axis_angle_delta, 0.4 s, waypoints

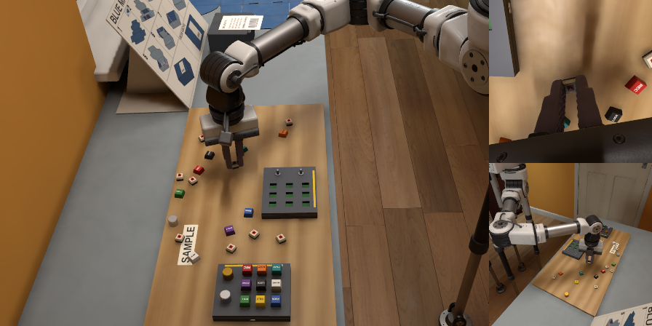R 716 -68 48, 0 0 -100, 97 26 0, 14. Base. Camera 570 855 885, 10 -73 -67, -99 -5 -9

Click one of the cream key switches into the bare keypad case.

position: -7.1 5.4 1.8; rotation: 0.02 -0.01 -1.00 13.5; gripper: 0.0
base: 0.0 0.0 0.0
